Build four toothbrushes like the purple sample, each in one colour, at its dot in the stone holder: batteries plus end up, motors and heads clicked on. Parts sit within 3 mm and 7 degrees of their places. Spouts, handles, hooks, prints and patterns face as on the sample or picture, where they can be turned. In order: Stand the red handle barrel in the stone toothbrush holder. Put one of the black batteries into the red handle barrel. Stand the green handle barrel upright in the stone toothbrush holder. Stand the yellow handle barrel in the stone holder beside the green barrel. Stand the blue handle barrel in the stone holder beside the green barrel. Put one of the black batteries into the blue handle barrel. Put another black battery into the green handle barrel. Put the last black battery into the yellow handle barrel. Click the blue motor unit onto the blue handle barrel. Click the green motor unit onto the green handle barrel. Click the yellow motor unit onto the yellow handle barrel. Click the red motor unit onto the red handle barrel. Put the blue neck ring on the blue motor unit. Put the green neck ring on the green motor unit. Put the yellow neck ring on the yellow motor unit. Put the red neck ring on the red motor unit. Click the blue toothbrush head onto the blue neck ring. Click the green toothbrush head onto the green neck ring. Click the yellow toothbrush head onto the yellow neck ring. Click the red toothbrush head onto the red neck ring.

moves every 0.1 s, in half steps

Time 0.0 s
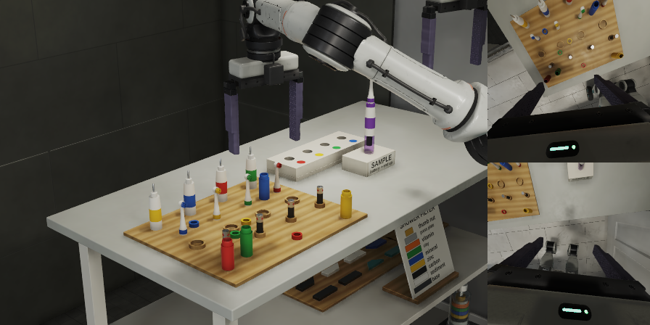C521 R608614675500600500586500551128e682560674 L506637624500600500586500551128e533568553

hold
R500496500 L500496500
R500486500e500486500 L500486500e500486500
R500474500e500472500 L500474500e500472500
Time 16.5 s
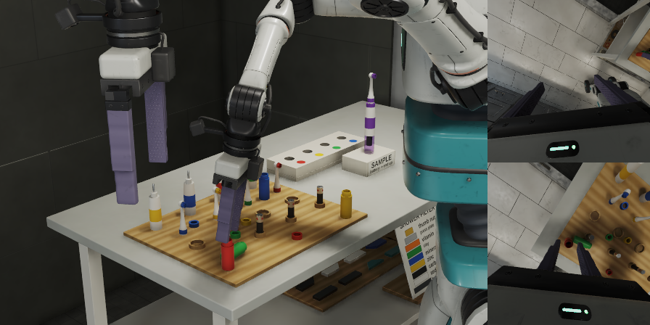C521 R487674601484599506532500595043e523571658 L466599488500600500516500599128e537531463

R500526502
R500538500
R500542500
R502536500
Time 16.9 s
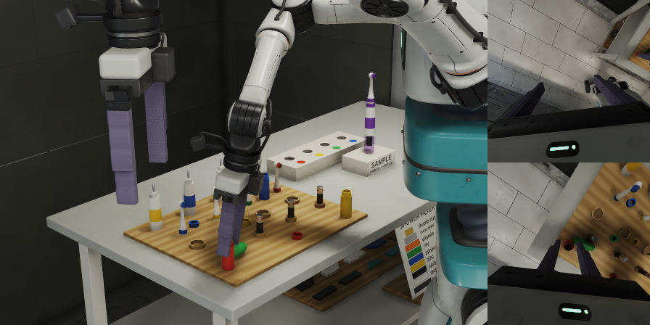C521 R487682601484599506532500595043e522576657 L466599488500600500516500599128e537531463

R500522500500500502500
R500510500
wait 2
R500500500500500500460
R500500500500500500460
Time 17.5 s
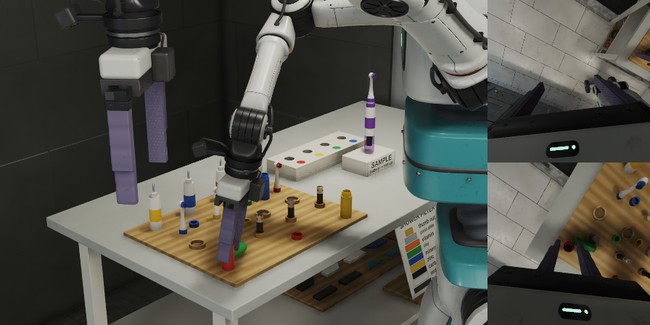C521 R487684601483598506532500595043e522578656 L466599488500600500516500599128e537531463

R500500500500500500460
hold
R500500500500500500472
hold
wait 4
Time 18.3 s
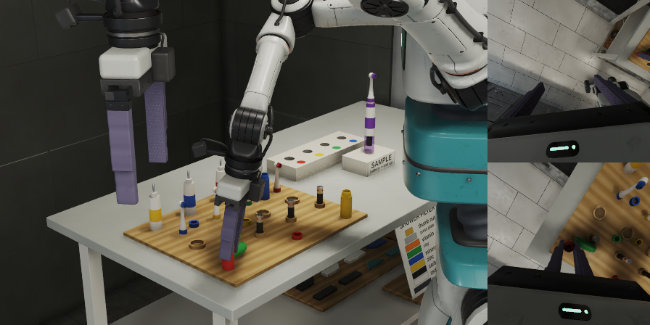C521 R487684601483598506532500595023e522578656 L466599488500600500516500599128e537531463

R500482500
R500462502e500472504
R505442510500502500500e503454518
R517432523500504500500
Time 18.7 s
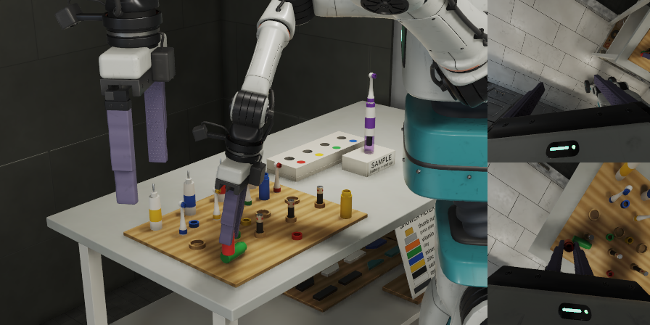C521 R488675603483598506533500594023e523572658 L466599488500600500516500599128e537530463

R535444550500504498500
R551462575500506498500
R561482588500508500500
R562494592502508500500
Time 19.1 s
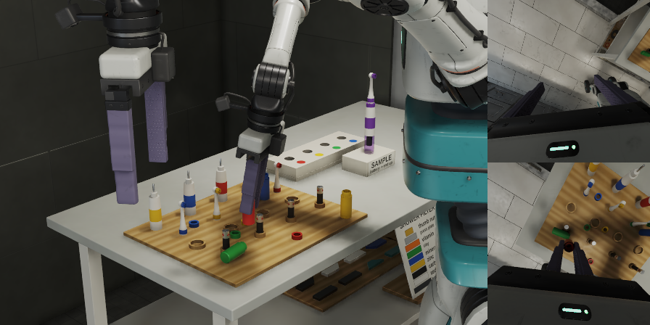C521 R500667619483598506538501593023e530564674 L466599488500600500516500599128e537531463

R562500592502508498500
R560500592502510498500
R560500592500510498500e583518585
R558500594500510498500e601536588
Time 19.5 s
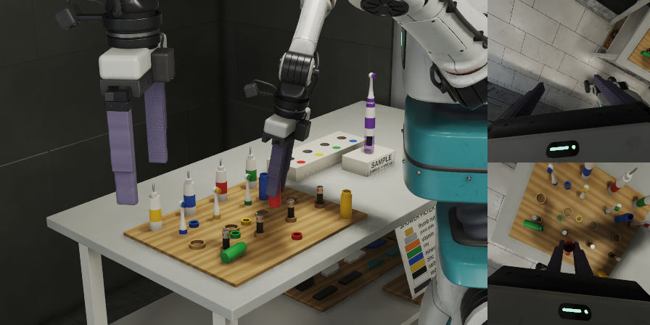C521 R513667639484598507544501590023e546564693 L466599488500600500516500599128e537531463

R552502597502510500500e613534583
R546500601502510500500e620528568
R540502605502510500500
R531502606502510500500e622516542
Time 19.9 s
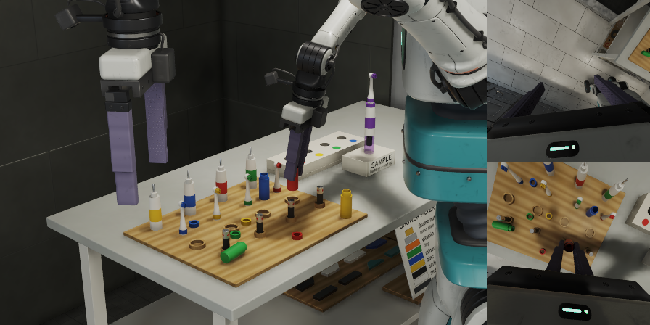C521 R523668661484598509550501586023e572570709 L466599488500600500516500599128e537531463

R523500608502510498500
R519500611500510498500
R509498611500510500500
R503500610502510500500
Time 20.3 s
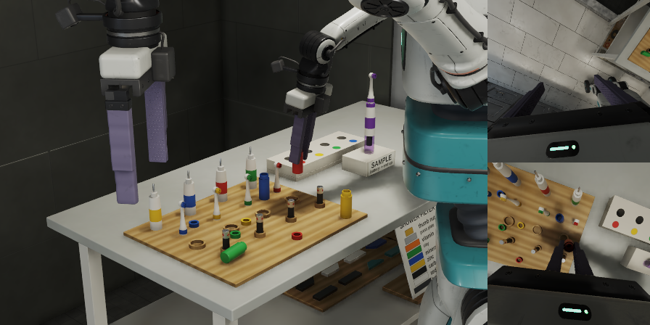C521 R526667685485598509557501582023e595573712 L466599488500600500516500599128e537531463

R497500610502508500500
R495500610502508500500
R495500610502508500500
R493500610502508500500
